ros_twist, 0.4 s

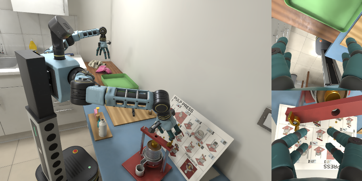R 196 -734 1028, 44 -10 -89, 22 97 0, 38, tips 18 -26 131, 19 28 131, -19 28 131, -19 -27 131. L 536 199 1132, 0 0 -100, 0 -100 0, 112, tips 19 66 131, 19 -66 131, -19 -66 131, -19 66 131. Base. Camera -354 -947 1508, 70 56 -45, 66 -75 10

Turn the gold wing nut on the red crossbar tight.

right_twist: {linear: {x: -0.003, y: -0.025, z: 0.001}, angular: {x: 0.00, y: 0.00, z: 0.00}}
right_gripper: {position: 0.042}
right_thumb: {thumb_x: 0.003, thumb_y: -0.003, thumb_z: 0.001}
right_index: {index_x: 0.000, index_y: 0.000, index_z: 0.000}
right_middle: {middle_x: 0.000, middle_y: 0.000, middle_z: 0.000}
right_ring: {ring_x: 0.000, ring_y: 0.000, ring_z: 0.000}
left_twist: {linear: {x: 0.000, y: 0.000, z: 0.000}, angular: {x: 0.00, y: 0.00, z: 0.00}}
left_gripper: {position: 0.112}
left_thumb: {thumb_x: 0.000, thumb_y: 0.000, thumb_z: 0.000}
left_index: {index_x: 0.000, index_y: 0.000, index_z: 0.000}
left_middle: {middle_x: 0.000, middle_y: 0.000, middle_z: 0.000}
left_ring: {ring_x: 0.000, ring_y: 0.000, ring_z: 0.000}
cmd_vel: {linear: {x: 0.000, y: 0.000}, angular: {z: 0.000}}
